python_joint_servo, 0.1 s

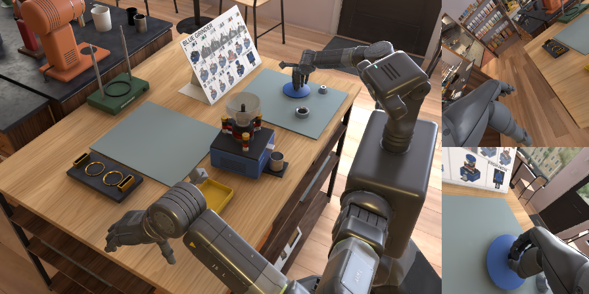R joints 92 75 -117 65 63 -47 71, 449 -703 35, 0 0 -100, 47 -88 0, 15, tips 15 32 124, 21 62 126, 4 61 125, -12 55 122, -28 57 109. L joints 11 109 18 94 106 -78 9, 397 486 409, 0 0 -100, -100 0 0, 96, tips 15 12 123, 21 -106 124, 4 -106 125, -13 -107 122, -28 -104 102. Torso joints 297. Base. Camera 27 858 1142, 34 -65 -68, -90 -44 -2
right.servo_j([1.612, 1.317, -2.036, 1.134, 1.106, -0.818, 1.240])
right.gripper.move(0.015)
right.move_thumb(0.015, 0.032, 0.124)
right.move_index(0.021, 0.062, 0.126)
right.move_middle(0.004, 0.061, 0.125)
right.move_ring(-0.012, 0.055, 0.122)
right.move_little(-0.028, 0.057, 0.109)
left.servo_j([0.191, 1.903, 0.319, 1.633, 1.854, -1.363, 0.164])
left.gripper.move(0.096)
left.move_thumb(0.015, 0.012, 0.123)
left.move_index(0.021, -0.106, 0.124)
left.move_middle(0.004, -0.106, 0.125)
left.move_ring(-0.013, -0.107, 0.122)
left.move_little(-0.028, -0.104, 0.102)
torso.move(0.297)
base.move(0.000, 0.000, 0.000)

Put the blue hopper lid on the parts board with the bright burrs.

right.servo_j([1.609, 1.314, -2.037, 1.131, 1.108, -0.814, 1.242])
right.gripper.move(0.017)
right.move_thumb(0.014, 0.031, 0.124)
right.move_index(0.021, 0.063, 0.125)
right.move_middle(0.003, 0.062, 0.125)
right.move_ring(-0.012, 0.057, 0.122)
right.move_little(-0.028, 0.059, 0.109)
left.servo_j([0.191, 1.904, 0.320, 1.633, 1.855, -1.363, 0.164])
